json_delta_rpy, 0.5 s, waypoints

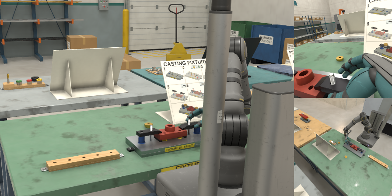R 411 -102 72, 4 81 -58, 100 0 8, 42, tips 13 12 105, 20 66 105, 6 67 106. Base. Camera -764 694 578, 86 -43 -28, -44 -90 2

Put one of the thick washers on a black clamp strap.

{"arm": {"position": {"x": 43.1, "y": -70.1, "z": 27.8}, "rotation": {"roll": -19.6, "pitch": 0.9, "yaw": -4.9}, "grip": 0.53, "thumb": {"thumb_x": 0.2, "thumb_y": -0.7, "thumb_z": 0.0}, "index": {"index_x": -0.1, "index_y": 0.1, "index_z": -0.1}, "middle": {"middle_x": 0.0, "middle_y": 0.7, "middle_z": -0.1}}, "base": {"forward": 0.0, "left": 0.2, "turn_left": 0.0}}
